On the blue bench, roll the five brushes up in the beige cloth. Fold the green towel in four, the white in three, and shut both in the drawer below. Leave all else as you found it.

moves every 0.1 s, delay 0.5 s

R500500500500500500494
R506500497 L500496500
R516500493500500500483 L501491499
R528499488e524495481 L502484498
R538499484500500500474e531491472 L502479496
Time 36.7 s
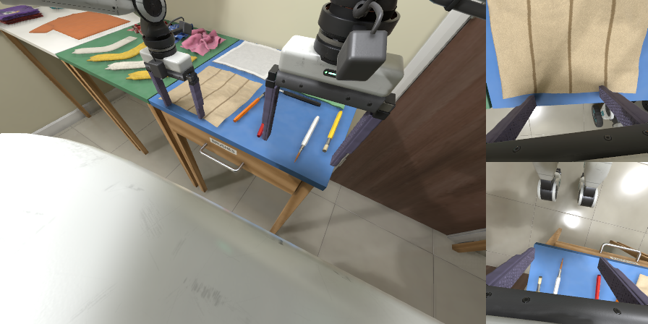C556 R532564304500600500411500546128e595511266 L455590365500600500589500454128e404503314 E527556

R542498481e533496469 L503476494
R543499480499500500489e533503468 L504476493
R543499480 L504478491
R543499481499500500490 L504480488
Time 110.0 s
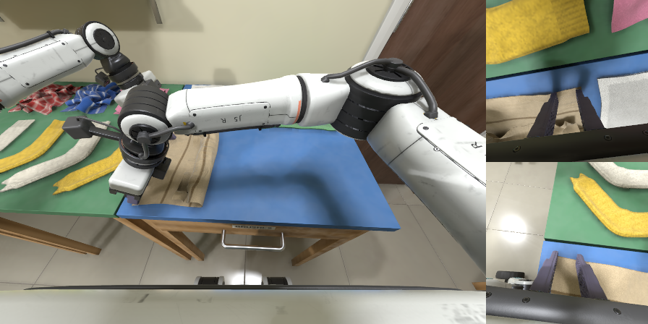C552 R439591301450586503507500600036e548530303 L448592355531595499507499600036e396532289 E500552

R500504503500500499490 L499504497500500500490
R500504502500500500493 L499504497500500500492
R500504502499500500490 L499504497500500500490
R500504501 L499504498500500500496
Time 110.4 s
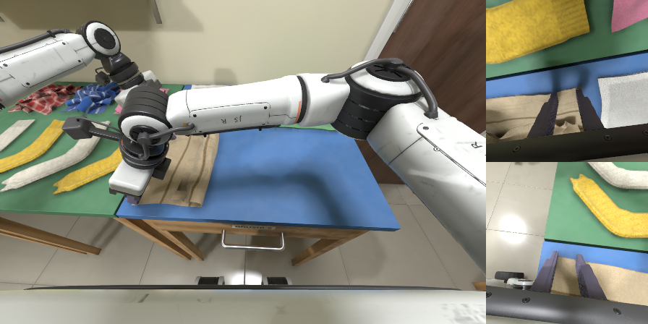C552 R438591301450586503507501600035e547530303 L448592355530595499507499600032e395532288 E500552

R500504501499500499492 L499504499500500500497
R500504502 L499504498
R500504501499500499497 L499504498500500500493
R500504502 L499504497
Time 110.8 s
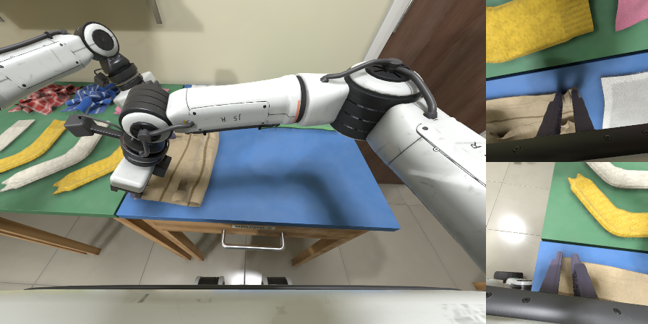C552 R438591303449586503507500600016e548530304 L448592353530595499507499600013e394532287 E500552

R500504501 L499504498500500500495
R500504502 L499504498
R500504502 L499504498
hold
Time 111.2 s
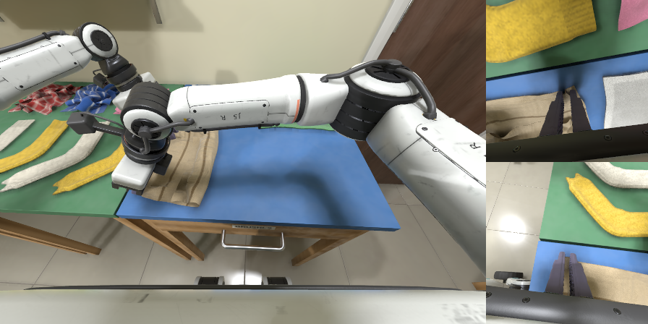C552 R439591304450586503507501600008e547530304 L448592353530595498508499600006e393532287 E500552

R500505501
hold
R501504501
hold
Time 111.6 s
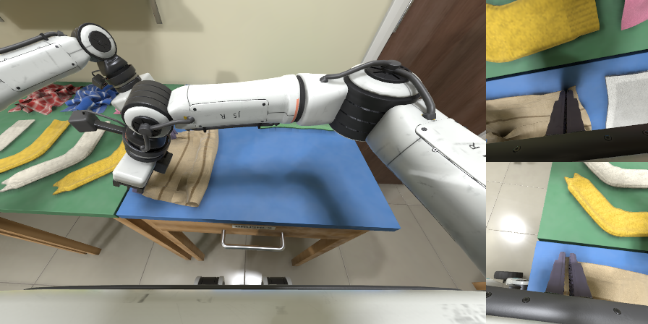C552 R438591304450586503507501600008e547530303 L448592352530595499508499600002e393532286 E500552

hold
L499505499
hold
R501500501500500500500 L500501499500500501500
R503494501 L500497500500500503500
R505486500500500502500 L502490500500500504500
R506481499500500503500 L504483500500500505500
R508480499500500503500 L505482500500500506500
R509480499500500502500 L506483500500500507500
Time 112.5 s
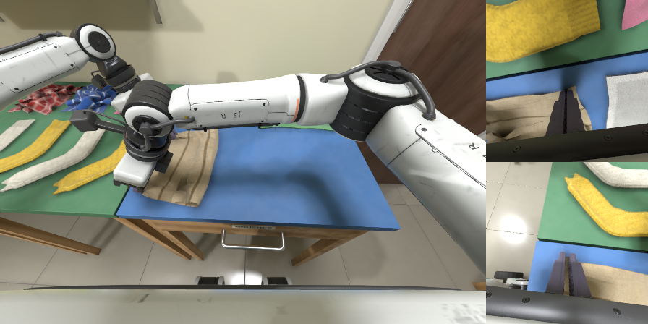C552 R439591304450586503507501600008e548530303 L448592351530595499508498600002e392532286 E500552

R510480499500500503500 L507484500500500506500
R511481500500499504500 L508485500500500506500
R511482500500499505500 L509486500500500505500
R512483499500500504500 L511486499500500505500
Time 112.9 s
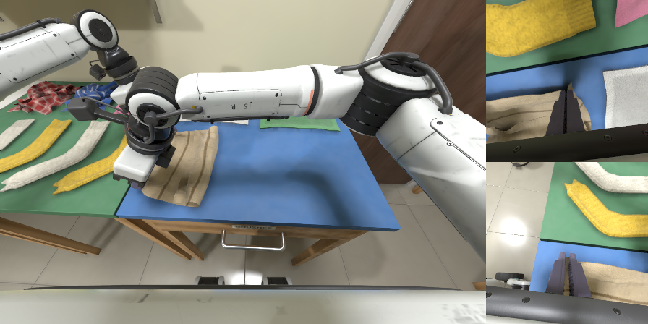C552 R441583304447584503507501600008e553528304 L449586351523597499508499600002e395529288 E500552

R513484499500500504500 L512487499500500506500
R515485499500500505500 L512488499500500506500
R517487499500500505500 L513490500500500506500
R518489499500500505500 L515491500501500507500
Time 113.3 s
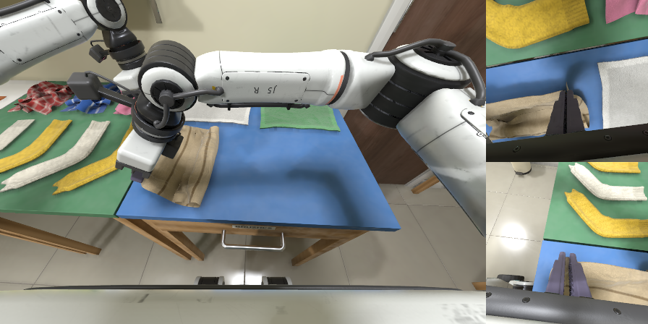C552 R446575304442581503506501600008e560526305 L453579351514599499508500600002e400524291 E500552

R519492499500500505500 L515492499501500507500
R519492499500500505500 L516493499500500506500
R519493499499500505500 L515494500500500506500e522489507
R520495499499500505500 L516494500501500507500
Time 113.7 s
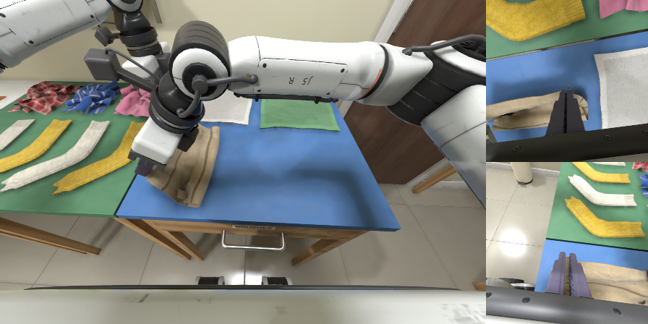C552 R453568304436577503506501600008e570525305 L458574351505600499508500600002e407520295 E500552

R520496499500500505500 L517496499501500507500
R520497499500499504500 L517497499500500507500
R521500499500499504500 L516500500500501506500
R520502499500500505500 L516502500501501506500
